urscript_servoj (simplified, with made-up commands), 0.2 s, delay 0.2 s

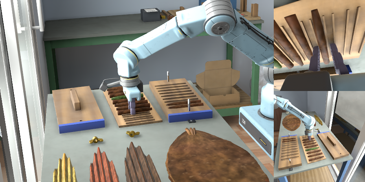R joints -30 50 -49 89 21 71 128, 628 13 26, 0 0 -100, -5 100 0, 23. Torso joints 397. Camera 813 1495 627, -13 -93 -34, -99 16 -5
servoj([-0.5228, 0.8704, -0.8508, 1.5466, 0.3702, 1.2478, 2.2283])
rq_move(173)
set_torso([0.397])

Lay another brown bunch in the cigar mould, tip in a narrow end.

rq_move(208)
